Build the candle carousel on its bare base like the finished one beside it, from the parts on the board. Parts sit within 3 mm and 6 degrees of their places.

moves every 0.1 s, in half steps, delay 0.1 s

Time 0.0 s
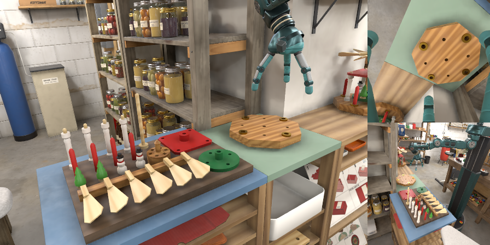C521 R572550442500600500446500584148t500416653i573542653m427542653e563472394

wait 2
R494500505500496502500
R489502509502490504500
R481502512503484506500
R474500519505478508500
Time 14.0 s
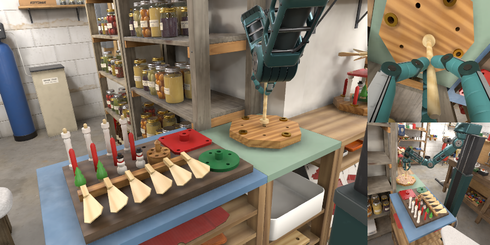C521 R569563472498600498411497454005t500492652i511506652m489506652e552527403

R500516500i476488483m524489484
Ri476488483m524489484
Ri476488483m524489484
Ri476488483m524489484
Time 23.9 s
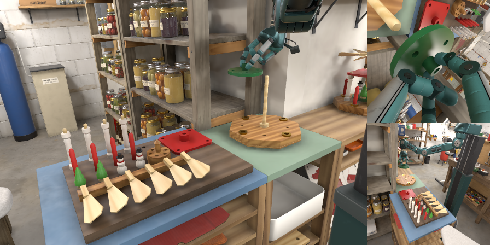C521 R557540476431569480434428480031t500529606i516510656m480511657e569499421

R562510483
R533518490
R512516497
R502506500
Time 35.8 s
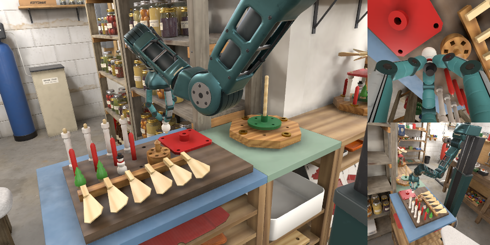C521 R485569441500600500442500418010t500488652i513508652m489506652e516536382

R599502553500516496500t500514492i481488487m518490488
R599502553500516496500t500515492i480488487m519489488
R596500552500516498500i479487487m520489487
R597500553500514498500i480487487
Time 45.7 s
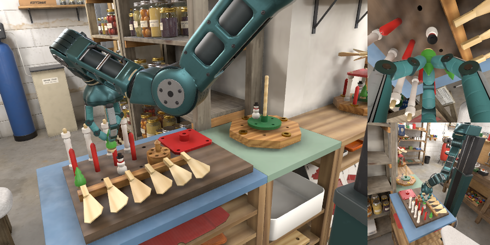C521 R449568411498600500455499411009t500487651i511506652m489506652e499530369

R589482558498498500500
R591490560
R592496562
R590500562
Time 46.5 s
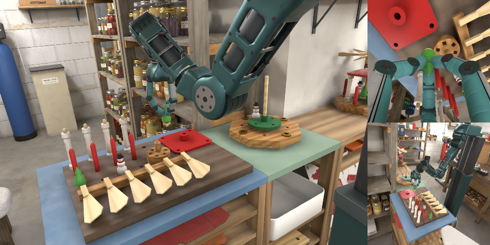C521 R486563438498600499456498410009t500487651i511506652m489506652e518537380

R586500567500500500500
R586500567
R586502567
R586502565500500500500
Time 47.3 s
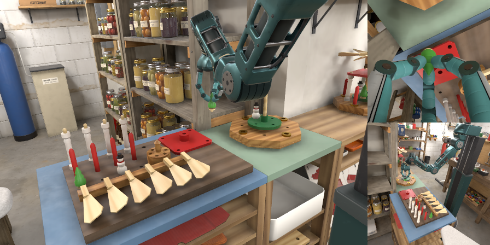C521 R523564466497600497456496410009t500487651i511506652m489506652e535534395

R588502565
R590502562500500500500
R591502558
R592502552m519488487
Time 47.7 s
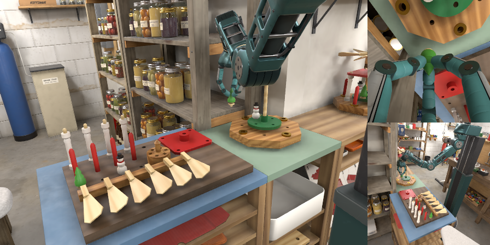C521 R542564480497600496456495410009t500487651i511506652m489506652e543528405

R595506536
R594512514502502502500
R587518488
R575522467502504500500
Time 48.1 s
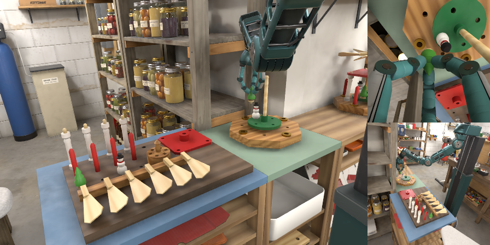C521 R563566488496600496456495410009t500487651i511506652m489506652e553522410

R563526451502504500500
R547528448
R524526461500502500500
R508520479
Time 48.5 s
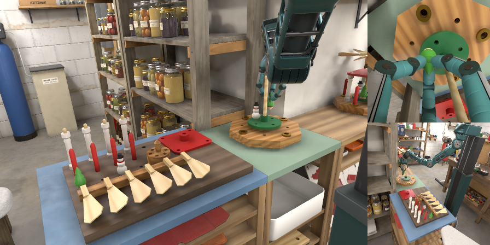C521 R577571480496600498454496411009t500487651i511506652m489506652e560529402

hold
Rm519488487
Rm519488487
Rm518488487
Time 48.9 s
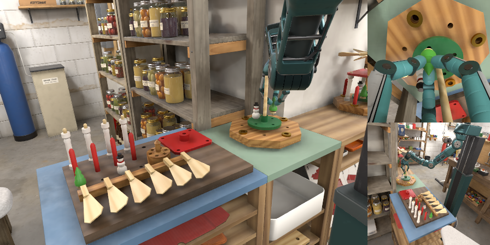C521 R578574477496600498453496412009t500487651i511506652m489506652e560531400

R498504498m518488487
R498516496m518488487
R498526496m518488487
R498526498m518488487
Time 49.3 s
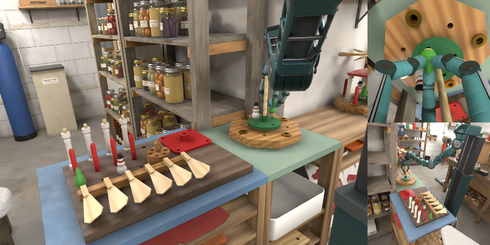C521 R578576476496600497453496412009t500487651i511506652m489506652e560532399

R498520498m518488487
R500510500m518488487
Rm518488487
Rm518488487
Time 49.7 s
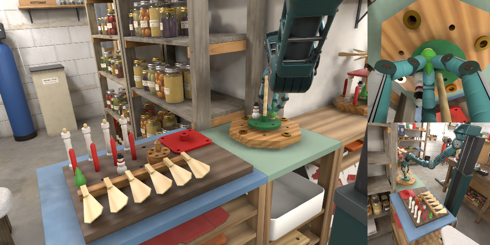C521 R577580476496600498453496412009t500487651i511506652m489506652e559533398

Rm518488487
Rt500509495i488493493m511492493
Rt500502499i498499499m502499499
Rt500499500i501500500m499500500
Rt500499500i501501500m499501500
Rt500498500i501501500m499501500
Rt500498500i502501500m498501500
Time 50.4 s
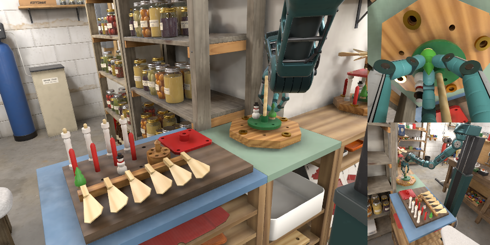C521 R577579476496600498453496412014t500485652i513507652m487507652e559533398

Rt500494500i506503500m494503500
hold
hold
hold
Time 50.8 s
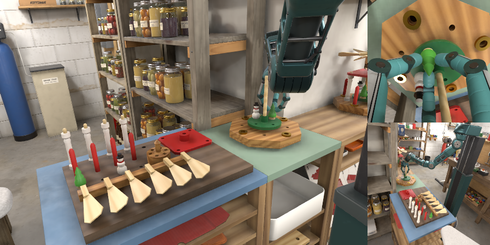C521 R577579476496600498453496412024t500479652i517510652m482510652e559533398

R500492500
R500474500t500499500
R500458502
R502452504
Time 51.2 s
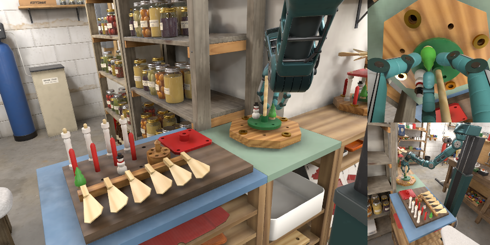C521 R577576476496600498453496412027t500478652i519511652m481511652e559532399

R503446508500498500500
R499436512498496500500
R491426513498494500500
R481414510500492498500
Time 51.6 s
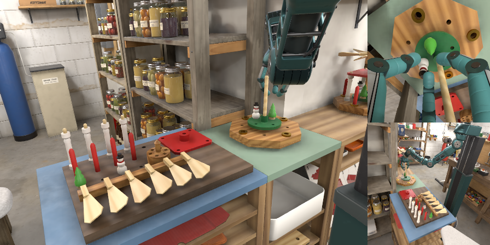C521 R577563478496600497455496411027t500478652i519511652m481511652e560529403

R470412503500490498500
R455416493498490498500
R439432481498490498500
R422456465500490500500
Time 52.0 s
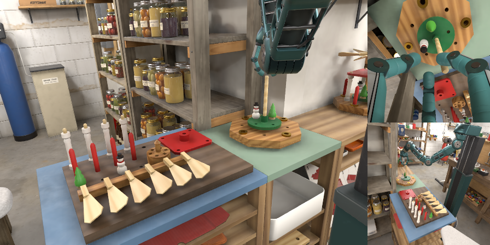C521 R570545478498600497461496408027t500478652i519511652m481511652e558523408

R410482450500490500500
R405500444500492500500
R403514443498492500500
R405520442498492500500
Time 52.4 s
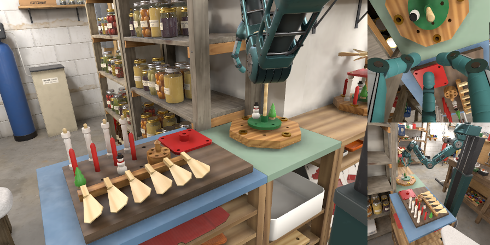C521 R551542467498600498468497405027t500478652i519511652m481511652e549528405

R405524442500492500500
R405526444500492500500
R405526444500492500500
R405526444500492500500
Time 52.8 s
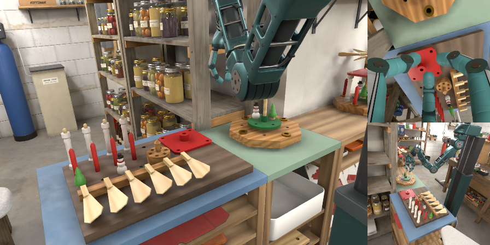C521 R530547455499600498473498404027t500478652i519511652m481511652e539535395

R405526444500492500500
R407526444500492500500
R407526442500492500500
R405526442500492500500
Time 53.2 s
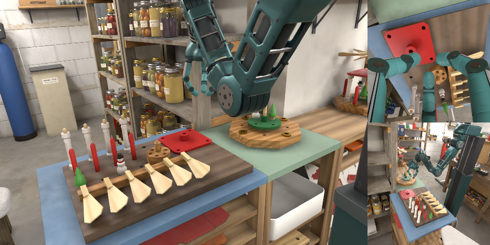C521 R510553443500600498479498402027t500478652i519511652m481511652e530539385

R405526444500492502500
R405526444500492502500
R405526444500492500500
R407526444500494500500
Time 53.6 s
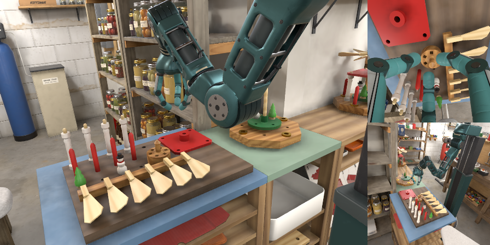C521 R489558430500600499485499401027t500478652i519511652m481511652e523541376

R407526444500494500500
R405526442500492500500
R405526442500492502500
R407526444500492502500
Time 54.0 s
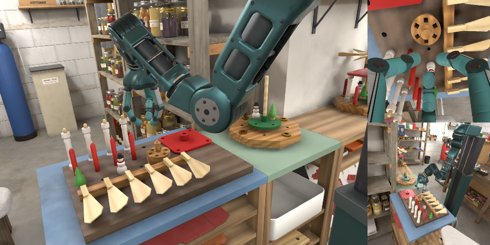C521 R469564418500600499491499400027t500478652i519511652m481511652e515540370

R407526444500492502500
R405526444500492502500
R405526444500492500500
R405528446500492500500
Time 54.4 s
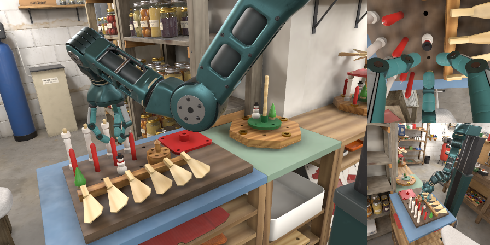C521 R449570405500600500496500400027t500478652i519511652m481511652e506537365

R410530452500492502500
R423530458500492502500
R442534468
R468542483500498502500
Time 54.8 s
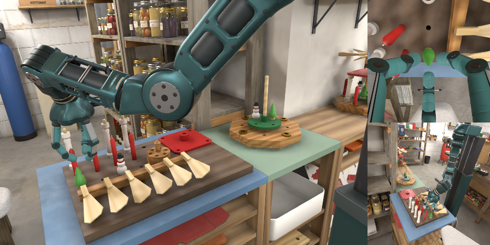C521 R430576395501600500502500400027t500478652i519511652m481511652e495529361

R489548495
R498546500
R500536500
R500518500
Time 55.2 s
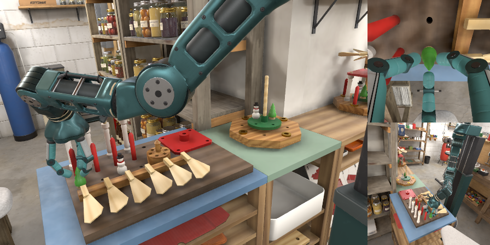C521 R428586394500600500503500400027t500478652i519511652m481511652e492527360

hold
hold
Ri499499500m501500500
Rt500504500i496498500m504498500
hold
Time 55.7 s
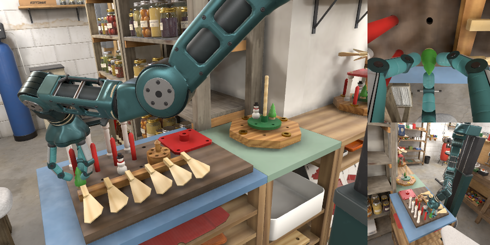C521 R428587394500600500503500400027t500478652i518511652m481511652e492527360

Ri496498500m504498500
Rt500504500i496498500m504498500
Rt500504500i496498500m504498500
Ri496498500m504498500
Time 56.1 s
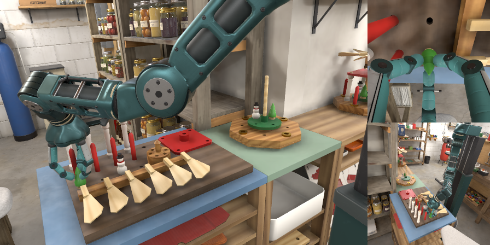C521 R428587394500600500503500400016t500483652i514508652m486508652e492528360

Rt500504500i496498500m504498500
Rt500501500i498499499m502499499
Rt500507497i490494494m510494494
Rt500513493i482490488m518490488
Rt500516491i479488486m521488486
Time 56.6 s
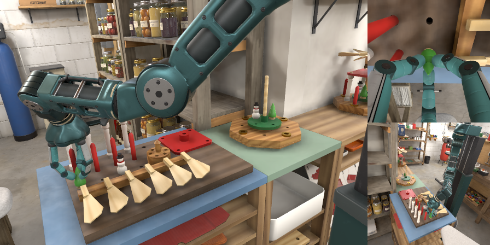C521 R428587394500600500503500400012t500485652i512507653m488507653e492527360

hold
R502484500
R504466502
R523460503500502500500
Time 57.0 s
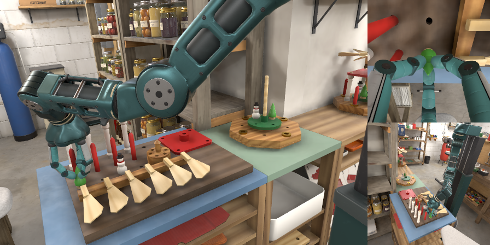C521 R428586394500600500503500400009t500486651i511506652m489506652e492528360

R547460505500506500500
R576462510500508498500
R595464517500510498500
R604470527500512498500
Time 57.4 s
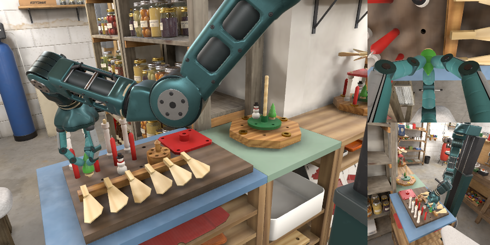C521 R437578395500600500499500400009t500486651i511506652m489506652e499533360

R604476532500512498500
R601484539500512498500
R600488547500512498500
R598492551502512498500
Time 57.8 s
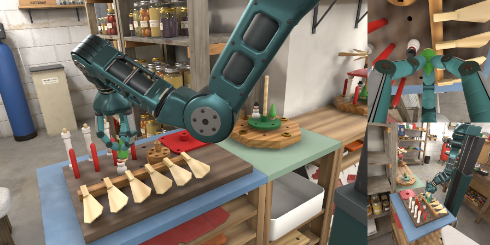C521 R459572402500600500490500400009t500486651i511506652m489506652e513541361

R597496555502512498500
R595500558502512498500
R593500560502512498500
R593500560502512498500
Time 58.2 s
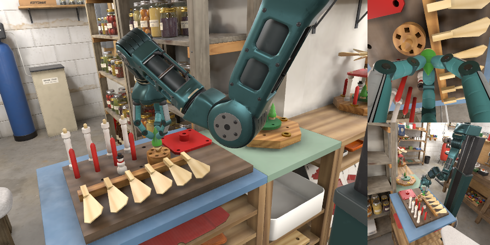C521 R480571414500600501481501402009t500486651i511506652m489506652e524545363

R593500560502512498500
R593500560502512498500
R593500560502512498500
R591500560502510498500
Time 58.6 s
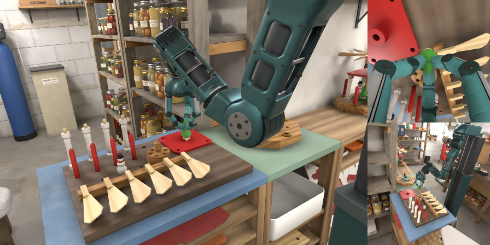C521 R500571427502600501473502404009t500486651i511506652m489506652e532547366

R591500560502510498500
R591500560502512498500
R593500560502512498500
R594500562502512498500
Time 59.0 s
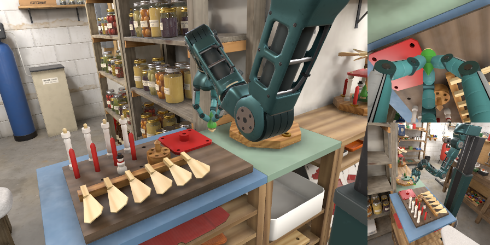C521 R520571440502600502465503406009t500486651i511506652m489506652e538546371

R592500562502512500500
R591500560502512500500
R593500560502512498500
R587502557502510498500
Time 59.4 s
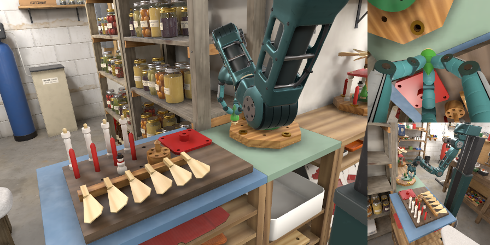C521 R540571453503600502456503410009t500486651i511506652m489506652e543544379

R578504552502510498500
R559508538
R537512522502504500500
R515510510502502500500
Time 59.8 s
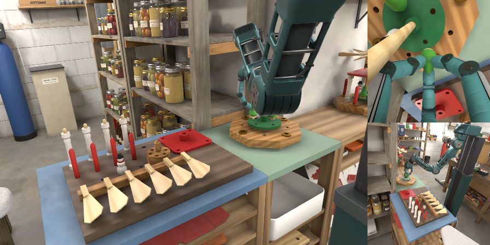C521 R557572464504600502451504413009t500486651i511506652m489506652e548541387

hold
hold
hold
hold
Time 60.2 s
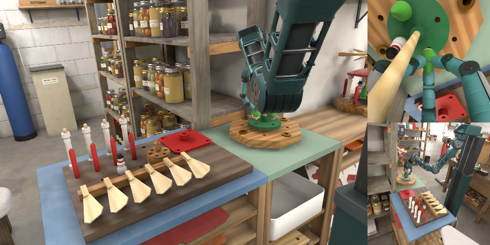C521 R559574466504600503450504414009t500486651i511506652m489506652e549540387

R498514498
R498528496
R498532496
R498526498t500515491i481488487m519488487
